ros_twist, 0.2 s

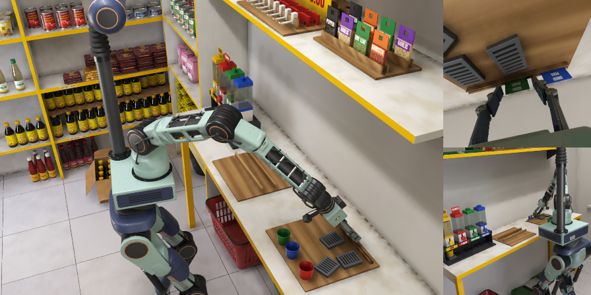R 668 -341 51, 59 7 -81, -12 99 0, 76. Base. Camera -9 -1430 1226, 17 81 -56, 97 -23 -3

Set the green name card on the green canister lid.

twist: {linear: {x: 0.000, y: 0.000, z: 0.000}, angular: {x: 0.00, y: 0.00, z: 0.00}}
gripper: {position: 0.054}
cmd_vel: {linear: {x: 0.000, y: 0.000}, angular: {z: 0.00}}
